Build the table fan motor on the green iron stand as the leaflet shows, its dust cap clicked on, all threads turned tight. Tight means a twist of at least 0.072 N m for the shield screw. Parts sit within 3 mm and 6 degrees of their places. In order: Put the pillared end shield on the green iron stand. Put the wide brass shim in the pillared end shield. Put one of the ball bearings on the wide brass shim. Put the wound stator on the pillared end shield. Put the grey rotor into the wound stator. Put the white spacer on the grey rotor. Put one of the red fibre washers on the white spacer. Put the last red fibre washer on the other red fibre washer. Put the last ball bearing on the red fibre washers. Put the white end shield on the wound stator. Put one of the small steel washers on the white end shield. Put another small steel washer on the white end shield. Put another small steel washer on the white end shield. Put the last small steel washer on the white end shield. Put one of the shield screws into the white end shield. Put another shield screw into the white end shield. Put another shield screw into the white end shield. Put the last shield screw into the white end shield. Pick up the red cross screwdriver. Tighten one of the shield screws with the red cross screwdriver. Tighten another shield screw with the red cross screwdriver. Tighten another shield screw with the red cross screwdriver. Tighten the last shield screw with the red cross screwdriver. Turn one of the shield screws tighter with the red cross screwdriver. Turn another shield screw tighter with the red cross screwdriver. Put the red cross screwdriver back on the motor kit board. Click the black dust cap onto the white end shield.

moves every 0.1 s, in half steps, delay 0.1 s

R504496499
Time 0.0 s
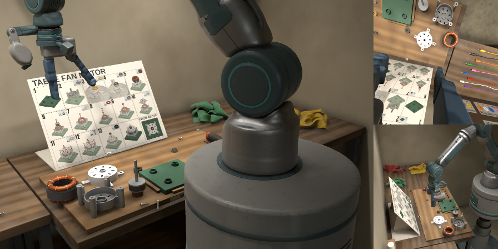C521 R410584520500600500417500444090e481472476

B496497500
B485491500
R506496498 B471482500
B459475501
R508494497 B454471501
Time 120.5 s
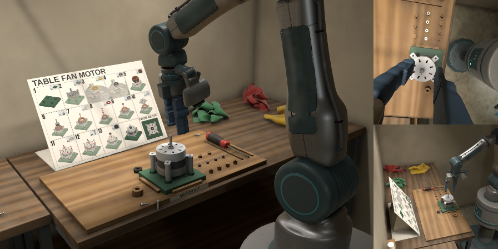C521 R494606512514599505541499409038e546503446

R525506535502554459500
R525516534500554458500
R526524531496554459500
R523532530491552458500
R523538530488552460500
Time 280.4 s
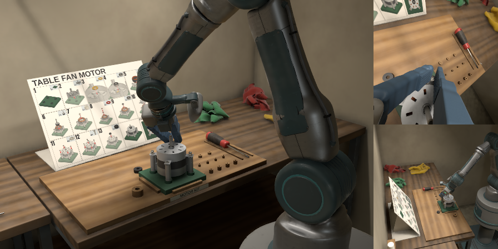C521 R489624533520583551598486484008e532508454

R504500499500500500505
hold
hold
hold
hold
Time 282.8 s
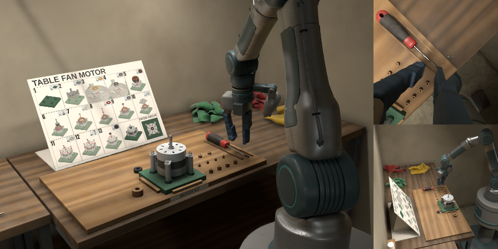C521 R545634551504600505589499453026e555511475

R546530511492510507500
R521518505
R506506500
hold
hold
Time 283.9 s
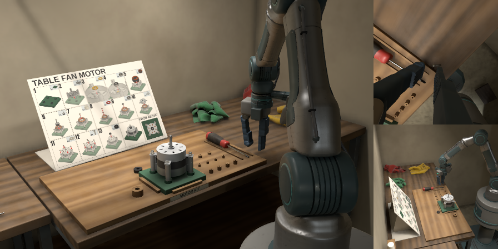C521 R553640553500600500586500449026e558514480

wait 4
R505502507500498500483
R509510514
R512516515
R508516512
R504516505
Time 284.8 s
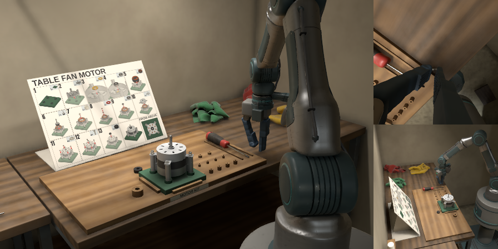C521 R555642556500600500586500449007e558516484

R502516499
R501516497
R499514498
R499510498
R499506498
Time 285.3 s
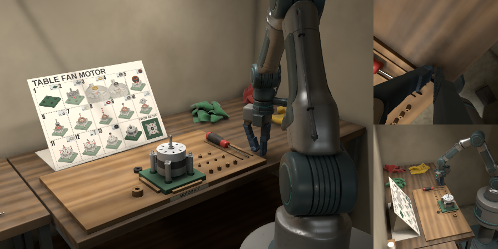C521 R555646557500600500586500449007e558517486

hold
hold
R494500502500512500500
R489500506500528500500
R484500510500548500500
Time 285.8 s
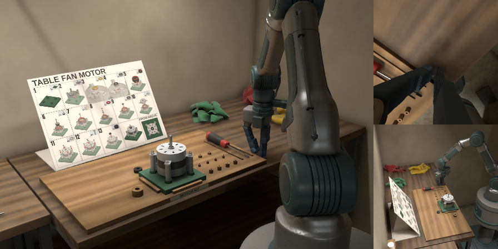C521 R555647557500600500585500447007e558518487

R485500512500560500500
R486500515500560500500
R487500517500556500500
R488502519500556500500
R490502519503560501500
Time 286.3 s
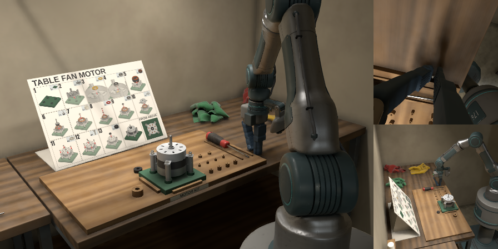C521 R552647561500600499549499413007e556520490

R493502517503568501500
R495502515502574499500
R496502512500578500500
R497502510500580500500
R500502506500580500500
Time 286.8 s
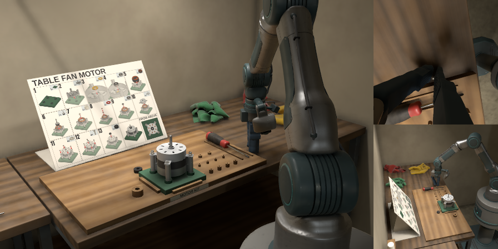C521 R550647565499600500489500401007e556522492

R500502506500580500500
R501500504500580500500
R501500504500580500500
R501498504502580499500
R503498503502580499500
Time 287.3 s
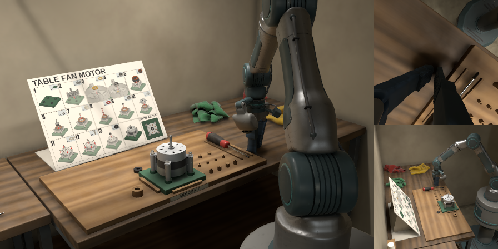C521 R550648567499600500432499426007e556522493

R503498501500578500500
R504498501500578500500
R505498502500580500500
R505498502500580500500
R506496500500580500500
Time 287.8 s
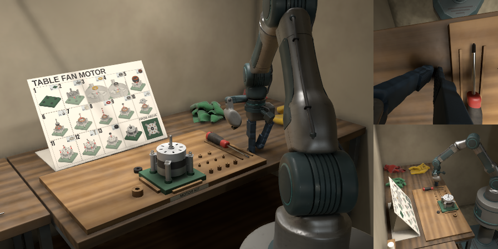C521 R552648568500600500400500494007e557523494

R509496497500578500500
R513496493500574500500
R516496490500566500500
R519496487502546499500
R520498484502528499500
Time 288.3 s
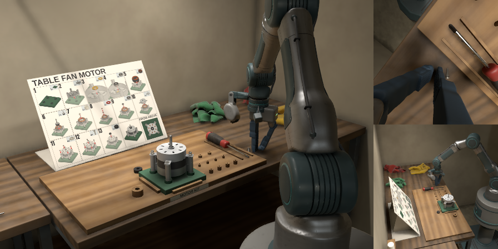C521 R555648567500600499416500554007e558522493

R518498485
R516498486500504500500
R512498487
R510498488
R506496494
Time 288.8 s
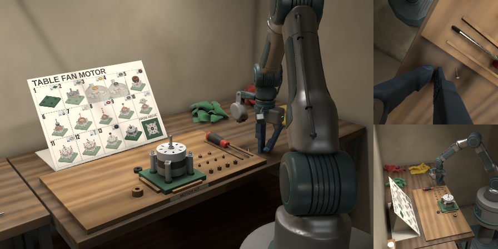C521 R559648564500600500421500561007e560521491

hold
hold
hold
R499488498500488500500
R497480499500476500519
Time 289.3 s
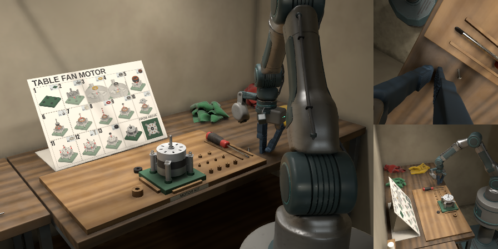C521 R559648564500600500420500560007e560521491

R496478501500458500500
R496486499500444500500
R494490500500436500500
R494492500500436500500
R494492502500436500500
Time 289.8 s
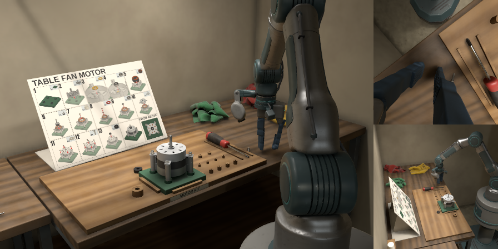C521 R558644564500600500402500521026e560520489

R496492501500436500500
R494490502500436500500
R494490502502436499500
R494492502502436499500
R494492500500436500500
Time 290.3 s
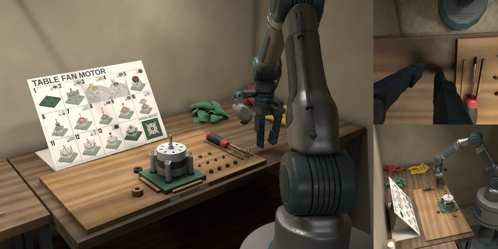C521 R557643565500600500406500466026e559520489

R494492500500436500500
R494492502500436500500
R496494501500436500500
R496496501500440500500
R497498499500460500500
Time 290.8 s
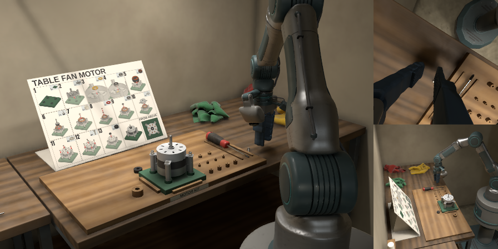C521 R556642566499600500439499421026e559520489

hold
R499496498
hold
hold
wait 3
R492494501502520499500
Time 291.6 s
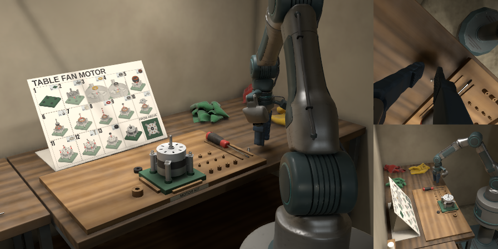C521 R556641567499600500449499414026e559520490

R484490504502542499500
R478490504500554500500
R479494506500558500500
R479496506500558500500
R479498506500558500500
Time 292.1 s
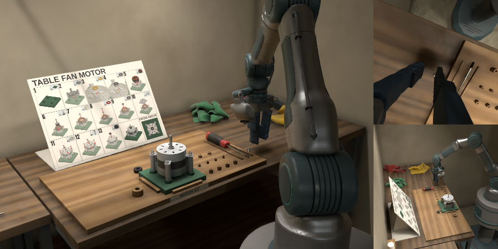C521 R552640568500600500420500440026e557520490

R479498506500558500500
R479500506502558499500
R479502506503556501500
R481504505503552501500
R488502502500534500500
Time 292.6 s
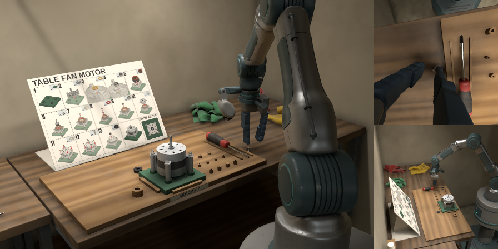C521 R546641570500600501401500486026e554521491

hold
hold
R499498498
hold
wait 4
R509504490
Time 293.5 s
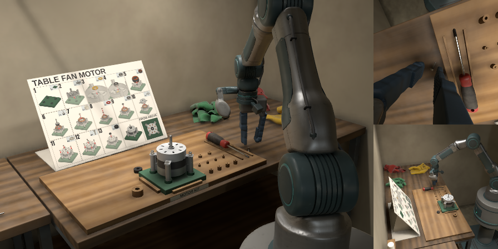C521 R545642570501600500400501496026e554522492

R517512481501502502500
R522516477
R520514478500504500500
R512514485500502500500
R504512494
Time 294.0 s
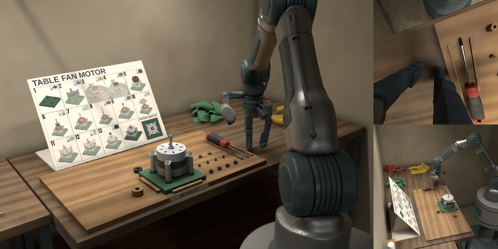C521 R550646566500600500400500498026e556521491

R499510498
R499506498
hold
hold
hold
R498498505500516500500
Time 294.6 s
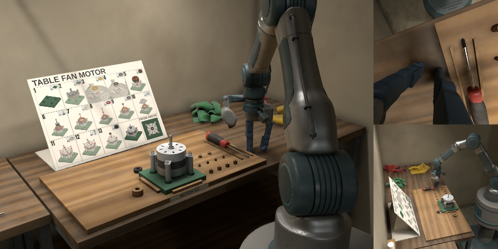C521 R550648566500600500400500497026e556522492

R496500512500534500500
R493500517500556500500
R492500520500572500500
R492502520500582500500
R493500517500584500500
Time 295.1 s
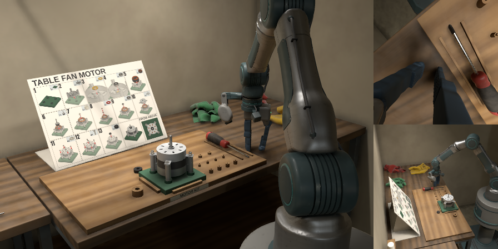C521 R549647570500600500405500532026e555524495

R497502516500586500500
R500500517501586502500
R504500516501584502500
R505500515500584500500
R509500514500584500500
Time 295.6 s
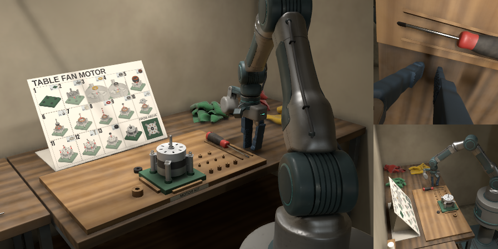C521 R548647574499600500452500587026e555526497

R511500513502584499500
R519500510502584499500
R524500506500578500500
R529500498500558500500
R535500492500534500500
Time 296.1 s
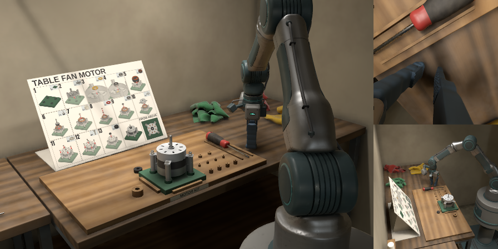C521 R552647578500600500527500596026e557528499

R539502484500514500500
R541500483
R540500481
R538500482
R540500481
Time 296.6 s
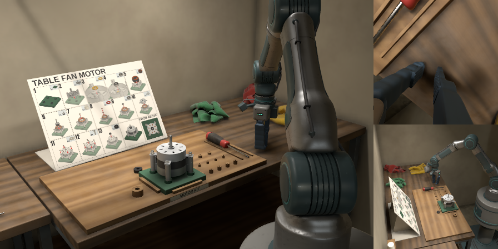C521 R560648575499600501537500593026e561526498

R540500481
R540502481
R540500481
R539496484
R534494483
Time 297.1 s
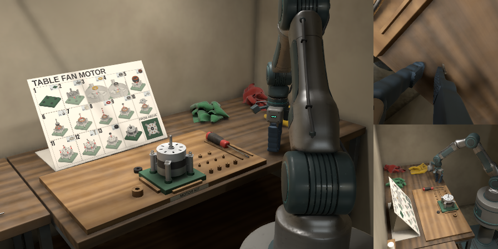C521 R572648571499600500537500593026e566524495

R523496487
hold
hold
hold
R499498498
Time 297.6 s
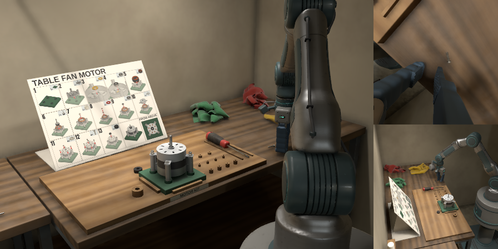C521 R575648569500600500536500593026e568524494

hold
hold
R497482499500490500500
R497470499500476500500
R496468499502458499500
R494480500502442499500
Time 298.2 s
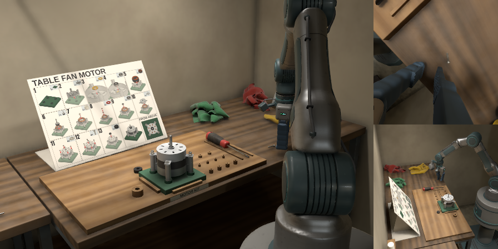C521 R575645570500600500526500597026e567523493

R492488501500434500500
R492490501500432500500
R493490498500432500500
R493492498500432500500
R494494500499432498500
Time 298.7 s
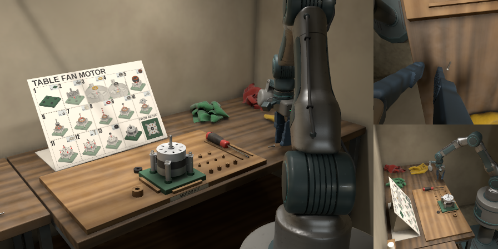C521 R573642570500600501469499595026e566522492

R492494501499432498500
R492494501500432500500
R494494500500432500500
R494494500500432500500
R492494501500432500500
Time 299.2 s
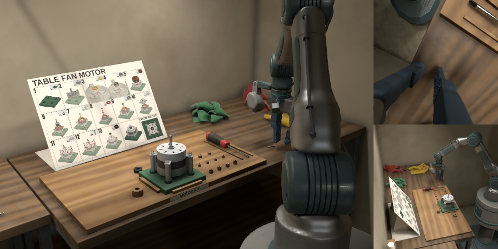C521 R572641571500600500421500561026e566522492

R492494501500432500500
R494496500500432500500
R494496500502432499500
R492496501502432499500
R491496499500432500500
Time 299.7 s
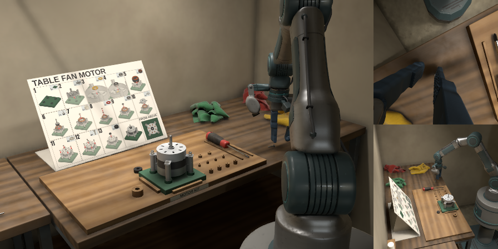C521 R570641572500600501400500500026e565522492

R492496501500432500500
R494496500500432500500
R494496500500432500500
R494496500500432500500
R494498500500432500500
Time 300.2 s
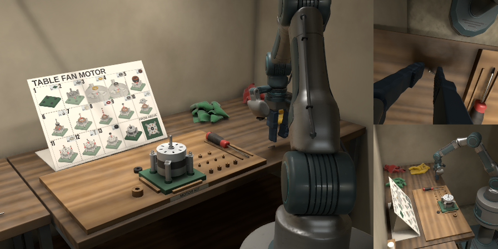C521 R568641572499600500414500448026e564522493

R493498498501432497500
R491498499501432497500
R492496501500430500500
R492498501500432500500
R494498500500432500500
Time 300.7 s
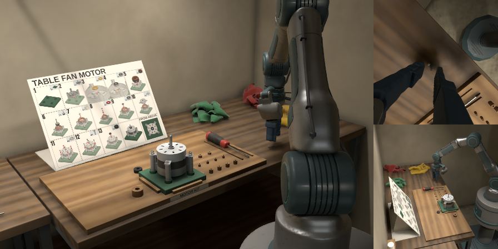C521 R566641573500600500459500409026e563523493

R492498501500432500500
R494500500500432500500
R494502500502436499500
R496500499502458499500
R497498499
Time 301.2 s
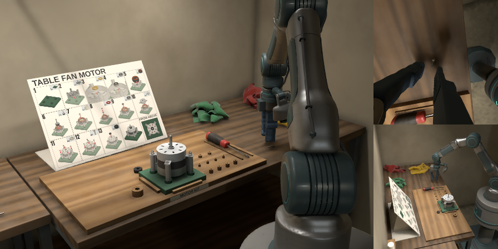C521 R565641574500600500515501401026e563523494

hold
hold
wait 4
R498504505
R496512512
R496518518499498498500
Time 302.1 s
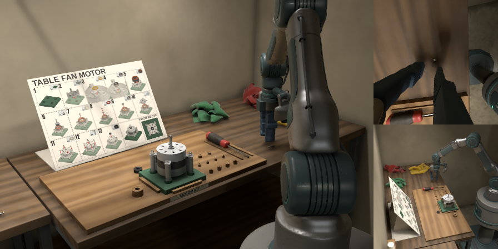C521 R565642574500600501518501402026e562523494

R497516516
R497514510
R499514503
R499512498
R501508497
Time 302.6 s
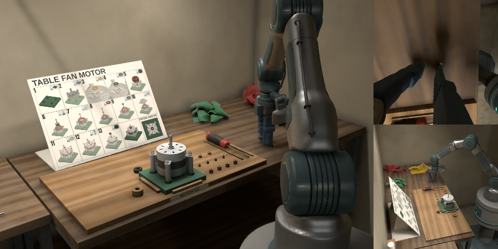C521 R564647578500600500519500402026e562527499

hold
hold
hold
R508500499500504500500
R518500502500512500500
R525500506500528500500
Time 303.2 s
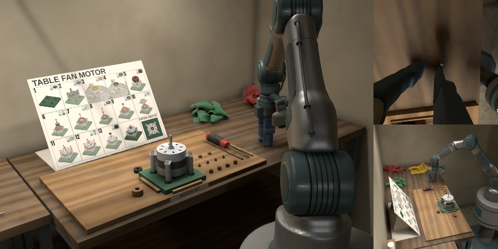C521 R564648578500600500518500402026e562528499

R530500506501540502500
R533500503501540502500
R536500500500534500500
R537500495500522500500
R536502493
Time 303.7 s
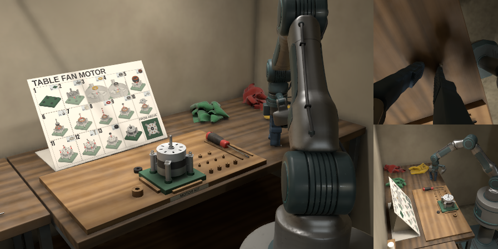C521 R572648579500600500490500401026e566529500

R535502492
R535502492
R535502492
R533502492
R527502492
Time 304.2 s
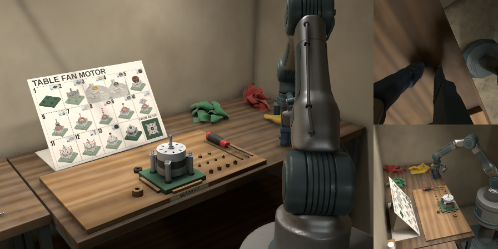C521 R580647578500600500485500401026e570529500

R521502493
R519502493
R513502495
R509502497
hold
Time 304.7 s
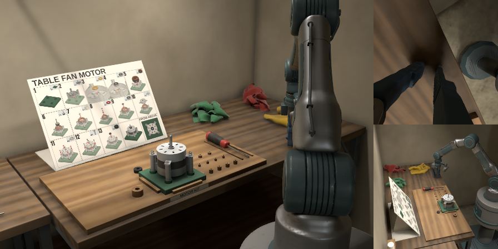C521 R586648577500600500485500401026e572529500

hold
hold
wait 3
R507502495502496499500
R514502493502490499500
R522502490499474498500
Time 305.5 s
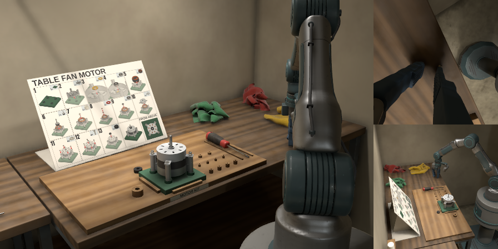C521 R586648577500600500486500401026e573529500

R523502487499456498500
R524502489500446500500
R522502490500446500500
R519502493500454500500
R513502495500464500500
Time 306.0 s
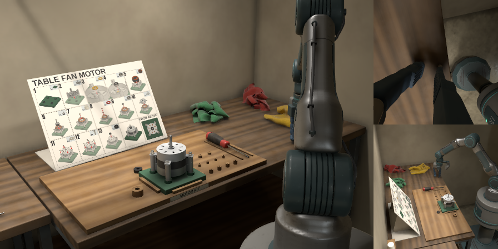C521 R592648575500600500524500403026e575528498

R509502497500478500500
R506502498
hold
hold
hold
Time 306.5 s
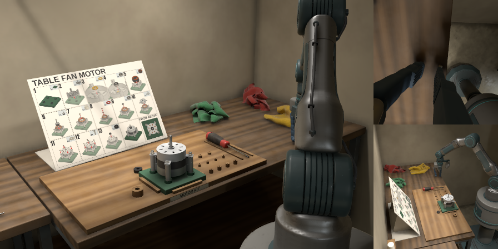C521 R594648575500600500537500407026e576529499

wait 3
R506500500502498499500
R511500502502494499500
R516502503500484500500
R515502501500472500500
R517502500500462500500
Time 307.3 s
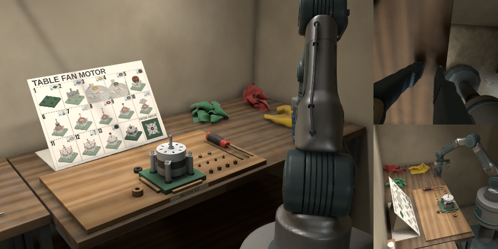C521 R595648576500600500541500409026e577529499

R516502498500458500500
R515502499500456500500
R512502498502458499500
R510502499502464499500
R506502498500472500500
